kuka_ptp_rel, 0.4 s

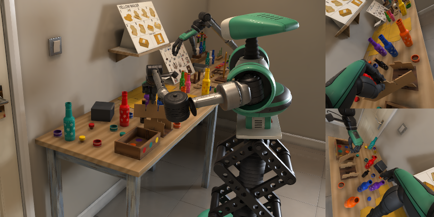R joints 9 81 38 118 101 -93 1, 385 -352 387, -1 0 -100, 88 48 -1, 96, tips 15 -12 123, 21 106 124, 4 106 125, -13 107 122, -28 104 102. L joints 82 28 -74 98 80 -61 -5, 493 -63 198, 3 -4 -100, -33 94 -5, 0, tips 15 -40 124, 24 -51 126, 6 -51 125, -10 -41 57, -21 -41 52. Torso joints 242. Base. Camera 122 1591 822, 18 -91 -36, -98 -21 5

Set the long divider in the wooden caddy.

R: PTP_REL {A1 0.04, A2 0.11, A3 -0.01, A4 -0.05, A5 0.08, A6 0.03, A7 0.02}
L: PTP_REL {A1 1.25, A2 6.65, A3 -2.68, A4 10.17, A5 -18.29, A6 -3.93, A7 31.79}
L: SET_ring({ring_x 0.4, ring_y -1.7, ring_z -0.3})
L: SET_little({little_x -0.7, little_y -1.7, little_z -1.6})
